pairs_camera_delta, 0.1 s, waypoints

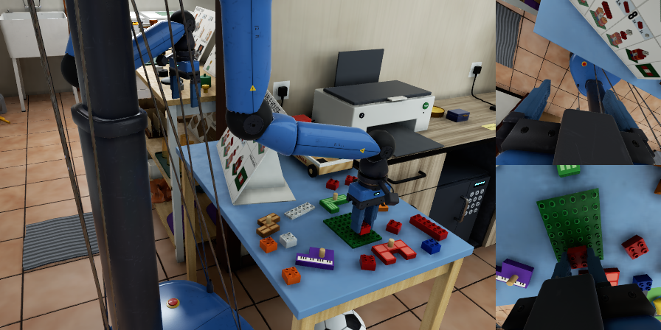R 294 154 1026, -4 89 46, 90 -17 41, 30. L -195 -207 1245, -3 89 45, 67 35 -65, 94. Base. Camera 631, 3 -89 -45

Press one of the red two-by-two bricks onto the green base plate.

R: position x=+0 y=+6 z=+3 rotation rx=+0.0 ry=-0.4 rz=-0.3 grip=-30 | L: position x=+0 y=+0 z=+0 | base forward=+0 left=+0 turn_left=+0.0
